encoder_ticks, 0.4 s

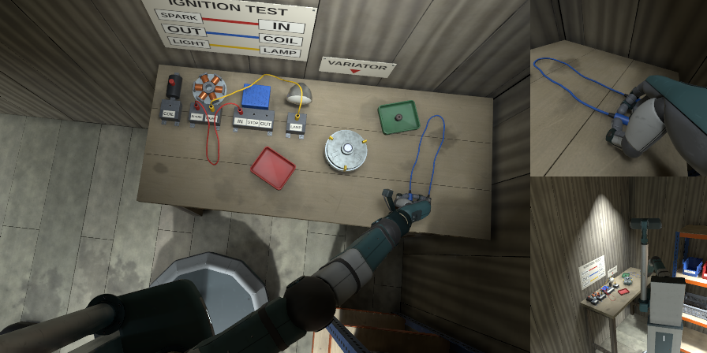R joints -18 72 68 -8 47, 767 267 -2, 17 52 -84, 95 -31 0, 1, tips 18 37 105, 18 60 106, 7 45 63. Torso joints 684. Base. Camera 330 216 1222, 4 17 -98, 97 -25 -1
1843,2873,2820,1954,2584,1,18,37,105,18,60,106,7,45,63,684,0,0,2048

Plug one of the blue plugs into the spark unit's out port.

1837,2893,2705,2148,2305,0,18,39,104,18,58,105,7,44,63,684,0,0,2048
